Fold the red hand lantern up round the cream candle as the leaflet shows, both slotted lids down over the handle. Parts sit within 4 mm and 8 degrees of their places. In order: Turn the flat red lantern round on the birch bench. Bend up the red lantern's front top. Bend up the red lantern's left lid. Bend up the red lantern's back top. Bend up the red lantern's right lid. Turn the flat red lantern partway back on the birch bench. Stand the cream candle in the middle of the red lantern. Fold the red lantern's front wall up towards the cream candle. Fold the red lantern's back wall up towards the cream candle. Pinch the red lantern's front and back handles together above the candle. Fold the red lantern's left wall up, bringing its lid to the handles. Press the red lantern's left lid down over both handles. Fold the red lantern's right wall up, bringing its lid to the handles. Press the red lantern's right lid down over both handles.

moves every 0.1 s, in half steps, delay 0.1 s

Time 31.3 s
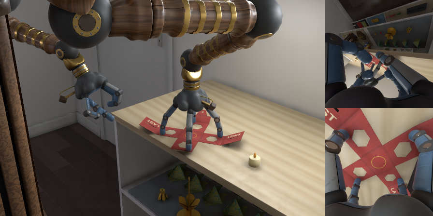C525 R519676576500600500402500522193t500394679i606501678m501607679r394500678e555552494 L445656573552582477425557533015t500500679i534500632m500466632r466500632e315568627

R502506498500514500500 L493498507500496500500
Rm497497501r501499501 L498500500
R500506496
hold
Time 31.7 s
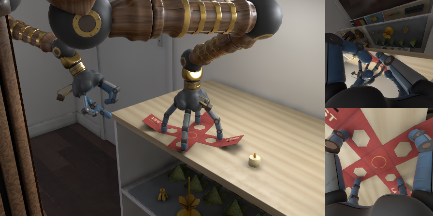C525 R519676576500600500404500529192t500394679i606500679m499606679r394500679e555552494 L443655574553582478424558531015t500500679i534500632m500466632r466500632e313568626

Rm498497501
hold
Rm499497501
hold
Rm500497500
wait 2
R500496496t500506500i494501500m501494500r506500500
R500484496t500511500i489501500m501489500r511500500
R500462496t500511500i489500500m501487500r511500500 L500498496
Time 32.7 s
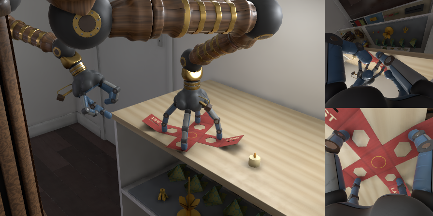C525 R519676576500600500404500530182t500399679i602500679m499600679r398500679e556551494 L443655575553582478424557531015t500500679i534500632m500466632r466500632e313568626

R501444494t500508500i489500500m500488500r511500500
R511444485500502500500t500505500i489500500m500487500r511500500e510460483
R524454472500506500500t500504500i489500500m500487500r511500500
R546468450500510500500t500506500i489500500m500487500r511500500
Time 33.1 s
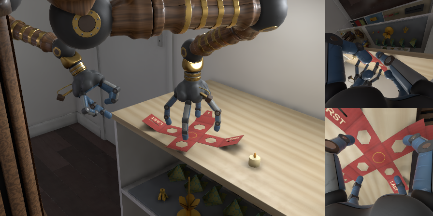C525 R521665574500600500405500531155t500410679i587500679m500584679r413500679e558543489 L443655574553582478424558531015t500500679i534500632m500466632r466500632e313568626

R564484430500512500500t500508500i489500500m500487500r511500500e527484427
R575494419500514500500t500509500i489500500m500488500r511500500e527482417
R579496416500516502500t500509500i488500500m500488500r512500500e524482411
R580496414498516502500t500509500i488500500m500488500r512500500e520490410
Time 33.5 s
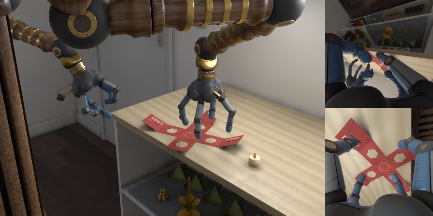C525 R535662559501600501409500540129t500419679i574500679m500569679r426500679e564538470 L443655574553582478424557531015t500500679i534500632m500466632r466500632e313568626

R578496414498516500500t500509500i488500500m500488500r512500500e514490416
R576496415500516500500t500509500i488500500m500488500r512500500e510486417
R579496416500516500500t500511500i488500500m500488500r512500500e507486419
R577498417500516500500t500512500i487500500m500488500r512500500e503492421
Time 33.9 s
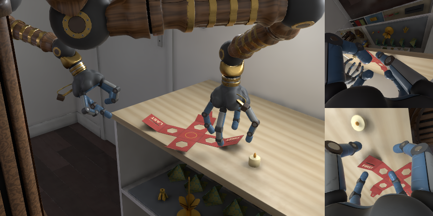C525 R553661540500600500414500552103t500431679i559500679m500554679r441500679e567535450 L443655574553582478424557531015t500500679i534500632m500466632r466500632e313567626

R569498425500514498500t500512500i487500500m500490500r513500500e500492432
R551496443500510498500t500512500i488500500m500495500r512500500
R533498463498506500500t500513500i494500500m500496500r506500500
R516498482t500513500i496500500m500498500r504500500
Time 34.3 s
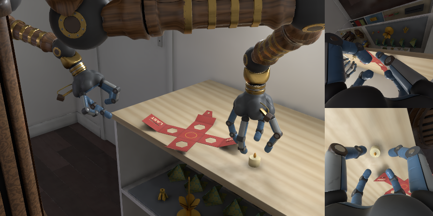C525 R566660526500600501419500559077t500447679i544500679m500544679r456500679e566534437 L443655574553582478424557531015t500500679i534500632m500466632r466500632e313567626

Rt500505498i491500497m500491498r509500497
Rt500513495i477500491m500478492r523500491
Rt500503499i497500499m500498499r503500499
R498498498t500508499i494500498m500494498r506500498
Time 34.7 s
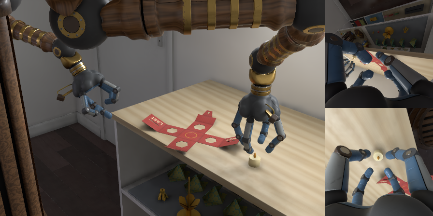C525 R568661525500600500420500560048t500461676i529500674m500529675r471500674e566534437 L443655574553582478424557531015t500500679i534500632m500466632r466500632e313568626

Rt500496503i513500505m500513505r487500505
hold
Rm500509503
hold
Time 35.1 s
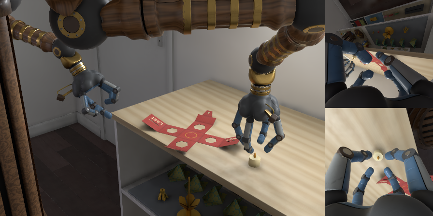C525 R568660525500600500420500560061t500459679i539500679m500540679r461500679e566534437 L443655574553582478424557531015t500500679i534500632m500466632r466500632e313568626

hold
R498512500
R498526500
R500538502502500500500
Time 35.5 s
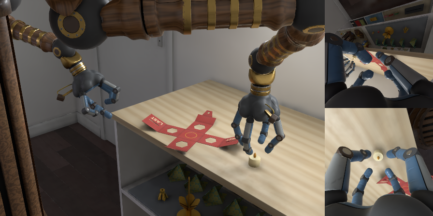C525 R567662525500600500420500560063t500458679i541500679m500541679r459500679e567536438 L443655574553582478424557531015t500500679i534500632m500466632r466500632e313568626

R502546502e503534514
R502542500e501526516
R500532500
R498520498
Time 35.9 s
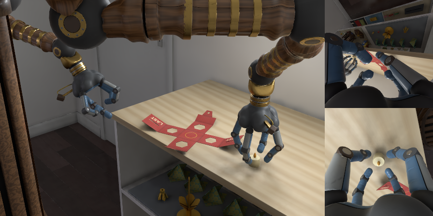C525 R568672526500600500420500560063t500458679i541500679m500541679r459500679e567542440 L443655574553582478424557531015t500500679i534500632m500466632r466500632e313568626

R498512498
hold
hold
hold
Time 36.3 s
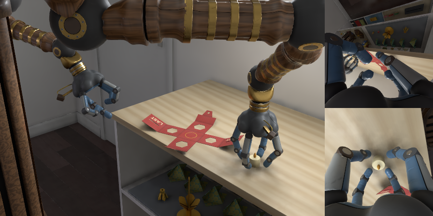C525 R568674526500600500420500560063t500458679i541500679m500541679r459500679e567543440 L443655574553582478424557531015t500500679i534500632m500466632r466500632e313568626

R500500498t500505500i495500500m500495500r505500500
hold
Rt500505500i494500500m500494500r506500500
Rt500505500i494500500m500494500r506500500
R498498498t500505500i494500500m500494500r506500500
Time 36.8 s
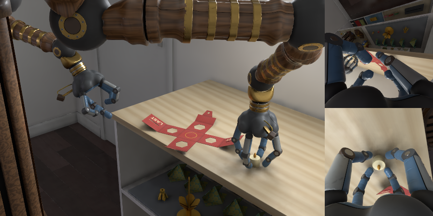C525 R568674526500600500420500560052t500464679i536500679m500536679r464500679e567543440 L443655574553582478424557531015t500500679i534500632m500466632r466500632e313568626

Rt500505500i494500500m500494500r506500500
Rt500505500i494500500m500494500r506500500
Rt500505500i494500500m500494500r506500500
Rt500505500i494500500m500494500r506500500
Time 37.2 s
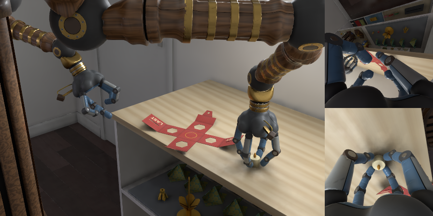C525 R568674526500600500420500560038t500471679i529500679m500529679r471500679e567543440 L443655574553582478424557531015t500500679i534500632m500466632r466500632e313568626

Rt500505500i494500500m500494500r506500500
Rt500502499i496500498m500497498r504500498
Rt500504497i492500495m500492495r508500495
Rt500508495i487500493m500488493r512500493
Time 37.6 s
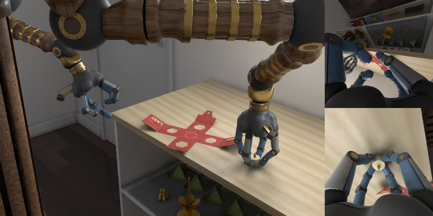C525 R568674526500600500420500560033t500473680i526500680m500526680r474500680e567543440 L443655574553582478424557531015t500500679i534500632m500466632r466500632e313568626

Rm500488494r513500494
hold
Ri487499494
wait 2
R500486498
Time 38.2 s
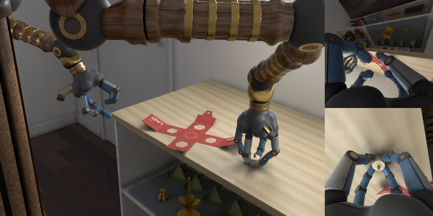C525 R568674526500600500420500560032t500473678i526500679m500525679r474499679e567543440 L443655574553582478424557531015t500500679i534500632m500466632r466500632e313568626

R498472498
R492452505
R483438514e501460508
R465440533e499462528
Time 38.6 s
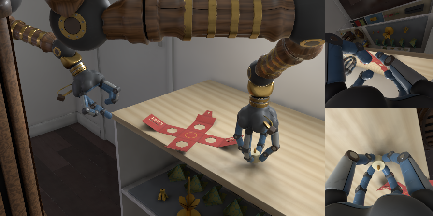C525 R567667527500600501420500560032t500473678i526500679m500525679r474499679e567537439 L443655574553582478424557531015t500500679i534500632m500466632r466500632e313567626

R445454555e500480548
R428476571e499498572
R423488579e498504583
R419500580e494518587
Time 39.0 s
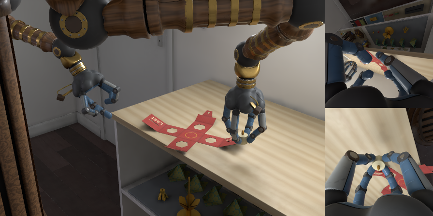C525 R554659540500600500420500560032t500473678i526500679m500525679r474499679e566535453 L443655574553582478424557531015t500500679i534500632m500466632r466500632e313568626

R421500580e489518593
R421506580e485524594
R421508580e480526592
R421522576e474536593 Le506500503
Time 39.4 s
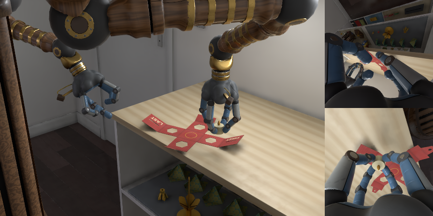C525 R537659558500600500420500560032t500473678i526500679m500525679r474499679e563539474 L443655574553582478424557531015t500500679i534500632m500466632r466500632e313568626

R424534573e470542591
R436538564e469544579
R448538549e472542563
R471530529e481528538
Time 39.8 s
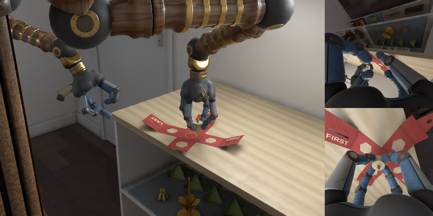C525 R522667574500600499420500560032t500473678i526500679m500525679r474499679e557547491 L443655575553582478424557531015t500500679i534500632m500466632r466500632e313567626

R489518509
R498506500
hold
hold
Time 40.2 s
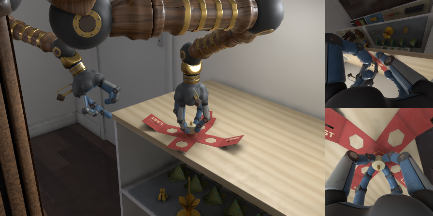C525 R519671577500600500420500560032t500473678i526500679m500525679r474499679e556549494 L443655574553582478424557531015t500500679i534500632m500466632r466500632e313568626

hold
R498504496
R497510494
R499514494
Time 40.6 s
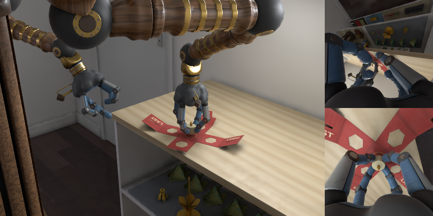C525 R519672577500600500420500560032t500473678i526500679m500525679r474499679e556550493 L443655574553582478424557531015t500500679i534500632m500466632r466500632e313568626

R499512494
R500508496
R500504498
hold
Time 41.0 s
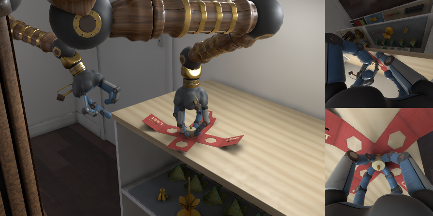C525 R519674577500600500420500560032t500474678i526500679m500525679r474499679e556552493 L443655574553582478424557531015t500500679i534500632m500466632r466500632e313568626

Ri487498494m501489495r513501494
hold
hold
Rt500504498i493499497m500495498r506500497
Rt500501500i500501500m499500500r500499500
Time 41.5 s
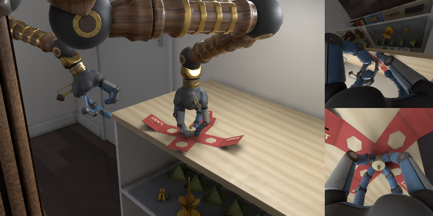C525 R519674577500600500420500560032t500473678i526500679m500525679r474499679e555552494 L443655574553582478424557531015t500500679i534500632m500466632r466500632e313568626

Rt500499500i501500500m500501500r499500500
Rt500498500i502500500m500502500r499500500
Rt500498500i502500500m500502500r498500500
Rt500497500i503500500m500503500r497500500
Rt500495500i506500500m500506500r493500500
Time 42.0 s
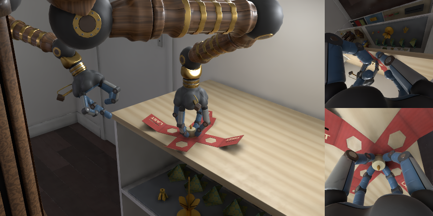C525 R519675577500600500420500560037t500471679i529500679m500528679r472499679e555552494 L443655574553582478424557531015t500500679i534500632m500466632r466500632e313568626

Rt500496500r495501500
Rm500504500
hold
hold
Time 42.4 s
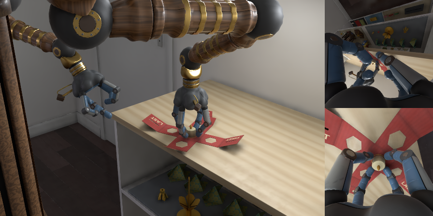C525 R519674577500600500420500560047t500466679i534500679m500533679r467500679e555552494 L443655574553582478424557531015t500500679i534500632m500466632r466500632e313568626

hold
hold
hold
R502498496
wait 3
R500496498
R500490498
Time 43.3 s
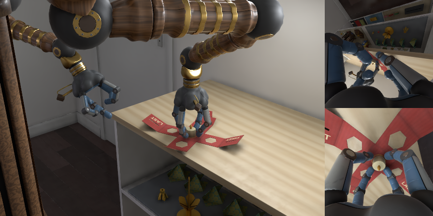C525 R519674577500600500420500560047t500466679i534500679m500533679r467500679e556552493 L443655574553582478424557531015t500500679i534500632m500466632r466500632e313568626

R500484498 L504500500
R500478496 L514500505500502498500
R500470496 L538504521500506496500
R500466498e504478496 L564508538500510496500
